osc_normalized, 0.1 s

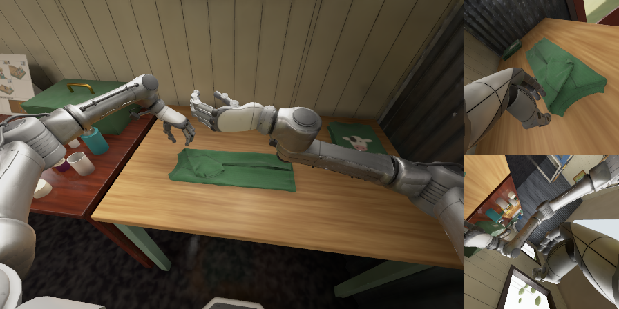R 559 122 343, 74 66 13, -66 75 -2, 40, tips 14 22 134, 25 78 135, 6 79 135, -12 79 132. L 690 292 67, 0 0 -100, 1 100 0, 40, tips 14 -23 134, 25 -79 135, 6 -79 135, -11 -80 131. Base. Head 7 46. Camera 137 11 593, 69 8 -72, 12 -99 0

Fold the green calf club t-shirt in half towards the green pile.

[0.090, -0.020, -0.054, -0.001, 0.191, -0.048, 0.21, 0.000, 0.000, 0.000, 0.000, 0.000, 0.000, 0.000, 0.000, 0.000, 0.000, 0.000, 0.000, 0.000, 0.000, 0.000, 0.000, 0.000, 0.000, 0.22, 0.000, 0.000, 0.000, 0.000, 0.000, 0.000, 0.000, 0.000, 0.000, 0.000, 0.000, 0.000, 0.000, 0.000, 0.000, 0.000, 0.000]
